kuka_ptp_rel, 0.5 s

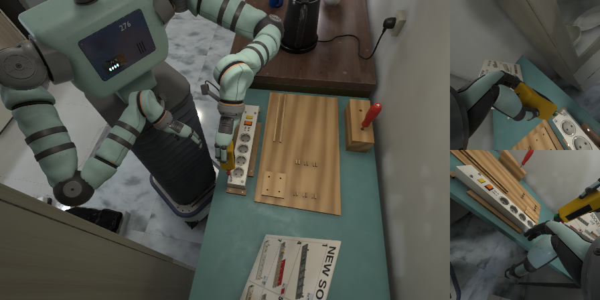R joints 51 29 -82 133 53 -116 120, 270 4 120, 0 0 -100, 91 42 0, 74, tips 12 -4 104, 18 83 105, 3 83 105. L joints 60 40 -48 108 88 -84 40, 453 26 251, 0 0 -100, -56 83 0, 37, tips 12 -14 105, 18 -65 105, 4 -63 105. Torso joints 370. Base. Camera 731 -160 819, -42 28 -86, 68 73 -9

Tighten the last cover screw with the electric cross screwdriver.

R: PTP_REL {A1 0.02, A2 -0.01, A3 0.01, A4 -0.04, A5 0.01, A6 0.05, A7 -0.03}
L: PTP_REL {A1 1.39, A2 0.42, A3 1.71, A4 -3.89, A5 6.84, A6 0.31, A7 -10.10}
L: GRIP(22.3)
L: SET_thumb({thumb_x 1.8, thumb_y -0.2, thumb_z 0.0})
